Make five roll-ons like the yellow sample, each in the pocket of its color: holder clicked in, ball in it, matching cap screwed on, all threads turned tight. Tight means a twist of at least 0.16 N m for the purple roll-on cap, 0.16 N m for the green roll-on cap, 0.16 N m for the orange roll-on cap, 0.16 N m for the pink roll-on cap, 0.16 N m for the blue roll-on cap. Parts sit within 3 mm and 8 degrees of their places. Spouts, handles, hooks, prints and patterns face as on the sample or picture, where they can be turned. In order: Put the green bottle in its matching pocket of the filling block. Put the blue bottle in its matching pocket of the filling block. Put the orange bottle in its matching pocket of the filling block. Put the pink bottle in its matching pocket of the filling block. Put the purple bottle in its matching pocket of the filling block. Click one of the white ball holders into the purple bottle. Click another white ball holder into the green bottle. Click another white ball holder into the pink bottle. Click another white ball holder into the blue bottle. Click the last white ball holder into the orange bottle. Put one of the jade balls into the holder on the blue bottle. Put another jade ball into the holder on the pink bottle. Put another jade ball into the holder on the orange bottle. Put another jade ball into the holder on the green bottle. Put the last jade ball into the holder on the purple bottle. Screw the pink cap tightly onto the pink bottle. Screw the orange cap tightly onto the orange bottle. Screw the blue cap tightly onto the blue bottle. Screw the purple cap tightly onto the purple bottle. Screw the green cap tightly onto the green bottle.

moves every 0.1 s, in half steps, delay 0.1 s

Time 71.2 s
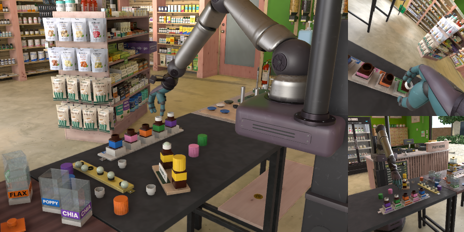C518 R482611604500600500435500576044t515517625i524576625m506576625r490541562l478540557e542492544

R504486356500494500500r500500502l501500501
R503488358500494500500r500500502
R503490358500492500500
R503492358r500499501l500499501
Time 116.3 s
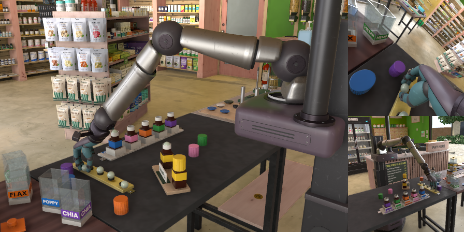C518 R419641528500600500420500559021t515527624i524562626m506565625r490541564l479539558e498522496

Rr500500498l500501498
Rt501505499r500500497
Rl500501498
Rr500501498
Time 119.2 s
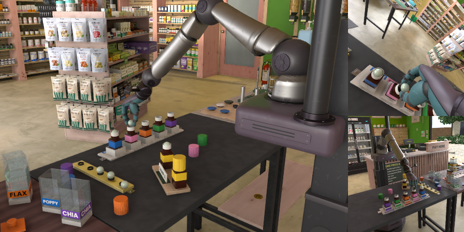C518 R455618589500600500424500564020t515529624i524562625m506564625r490541561l478540555e532503543

hold
R504500498
hold
hold
R503496500t501503500i500498500
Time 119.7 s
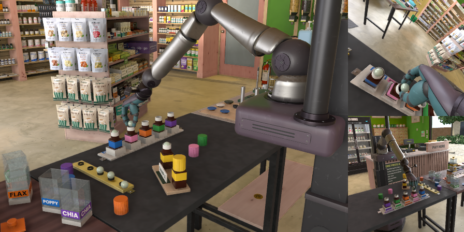C518 R455619589500600500424500564020t515529624i524562625m506564625r490541561l478540555e531503542

R501492498t500501500i500499500m500499500
R501478498t500499500i500501500m500501500
R501466498t500497500i500503500m500503500
R501470498
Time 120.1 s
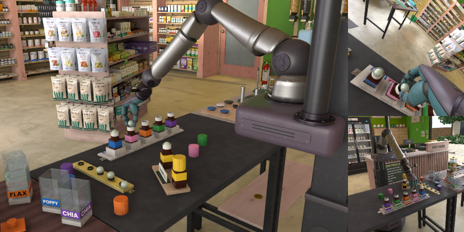C518 R455618589500600500424500564021t515528624i524563626m506565625r490541561l478540555e532502542

R501480498
Rt500500499i500503500r500500502l500500501
Rt500501500l501499503
hold
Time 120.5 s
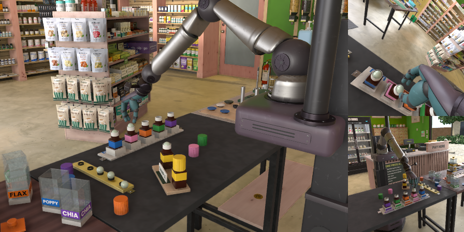C518 R454614589500600500424500564026t515526624i524566626m506567625r490541561l478540556e533500543

Rr500500502l501499503
Rt500505500i499493499m500496500r500499503
R501500498t500505500
R501502498t500505500m500496500
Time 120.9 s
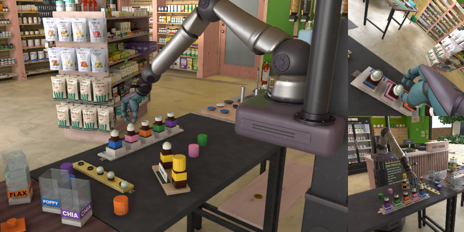C518 R454614589500600500424500564024t515527624i524566626m506567625r490541564l479539559e533500543

R501504498t500504500i500496500m500496500
R503504500t500504500i500497500m500496500
R503504500t500504500i500497500m500496500
R503508500t500504500i500496500m500496500
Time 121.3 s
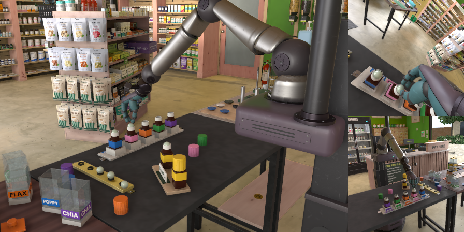C518 R454615589500600500424500564011t515534624i524559625m506561625r490540565l479539559e533501543

R501522498t500504500m500496500
R501538498t500505500i500496500m500496500
R501546498t500505500i500496500m500498500
R504550495t500500499i500496500m500501500
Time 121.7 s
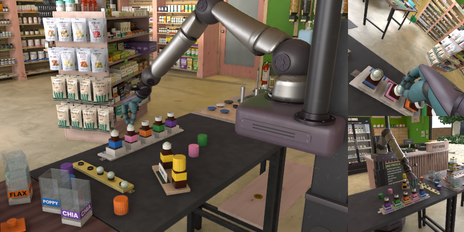C518 R454617589499600501424499564004t515537625i524555625m506557625r490540565l479539559e532502542

R505544497t500508497i499498499m500497499
Rt500509497r500500499l500500499
Rl500500498
Rr500500498
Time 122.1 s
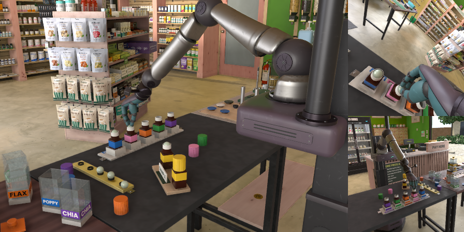C518 R454618589498600501424498564004t515537624i523554625m506557624r491540565l479539559e530504542

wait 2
R507518495t500507499i500500499m500498500
R506498492t500498500i501507501m500505501r499500501l500500501
R501476480497506497500t500487500i501514501m500512501r499500502l500500502
R495456462498512499500t500483500i500517500m500513500r500500502
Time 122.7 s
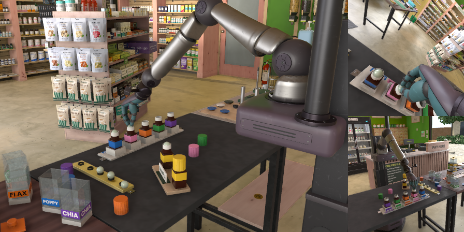C518 R454618589499600501424499565004t515538624i523555625m506559625r490540564l479539558e531503542

R482450431500518500500t500484500i500512500m500511500e448440409
R474458402500524500500t500493500m500505500r500500501e425446374
R467476383500528500500e413462354
R464490377500530500500e415480348
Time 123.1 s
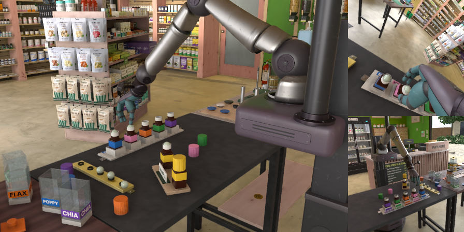C518 R451612577500600499431500572036t515521624i524572625m506573625r490540566l479539559e524495530

R465506378502530501500e423500354
R467522380503530500500e432518365
R467536380501530498500e441534377
R465544381500530500500e449542389
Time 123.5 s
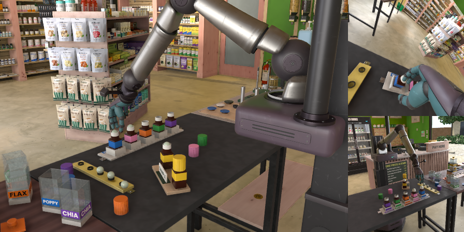C518 R445614558500600500444500583036t515521624i524572626m506573625r490540566l479539560e511494506

R466550384500530500500e456550402
R467552385500530500500
R469556387500530500500
R471558391500528500500
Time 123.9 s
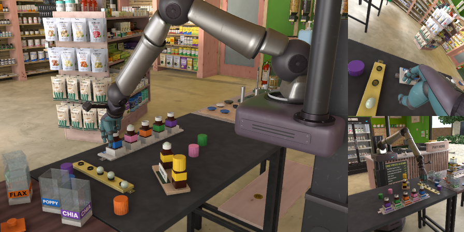C518 R439621539500600500458500591036t515521624i524572626m506573625r490540566l479539560e504501489

R475558407500528500500
R483554429500528500500
R491538457500520500500
hold
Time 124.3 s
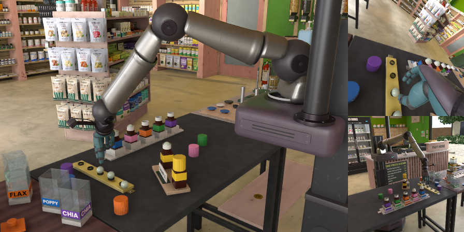C518 R435631525500600500473500596036t515521624i524572626m506573625r490540566l479539560e500510479

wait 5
R502498501
hold
hold
R502498501
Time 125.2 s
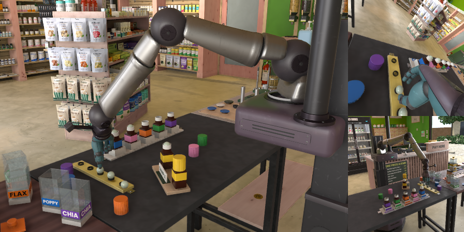C518 R435632523500600500476500597036t515521624i524572626m506573625r490540566l479539560e499514477

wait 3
R503520500t500506500i500494500m500495500
R504540498
R504546498i500494500m500495500
R503534500t500504500i500496500m500495500
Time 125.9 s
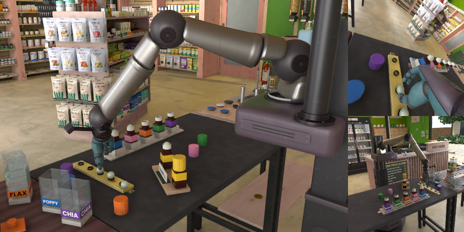C518 R434634523500600500476500597031t515524624i524569626m506570625r490540566l479539560e498516477

R503518500t500501500i500498500m500499500
Rt500505499i499497499m500498499r500500498l500500498
Rr500500497l501500497
Rt500505499i500497499m500498499
